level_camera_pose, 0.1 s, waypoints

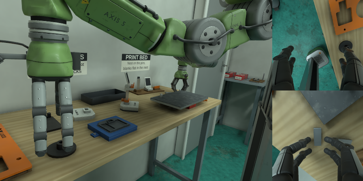R 333 292 1276, 0 100 0, -98 0 -19, 35, tips 18 -26 147, 18 26 146, -18 26 146, -18 -25 146. L -144 153 311, -1 100 0, -45 0 89, 126, tips 18 74 147, 18 -74 147, -18 -74 147, -18 74 147. Base. Camera 318, 2 24 97, 100 -7 0
R583573569500600500402500481035t500500500i500500500m500500500r500500500 L464538328499600500455500589126t500500500i500500500m500500500r500500500 B500500500

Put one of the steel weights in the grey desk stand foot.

R583576569500600500402500480035r500499500 L464538328500600500456500590126
